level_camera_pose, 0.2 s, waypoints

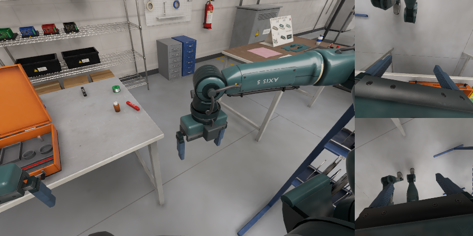R 66 369 306, 1 100 0, 91 -1 41, 110. L -335 366 131, 0 100 2, -92 1 -40, 110. Base. Head -24 40. Camera 562, 0 64 77, 100 0 0
R516592326501600500591499541110 L416592283500600502408501460110 B500500500 E500500

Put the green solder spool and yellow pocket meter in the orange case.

R516592327501600500591499541110 L416592283500600501408501460110 B524498528
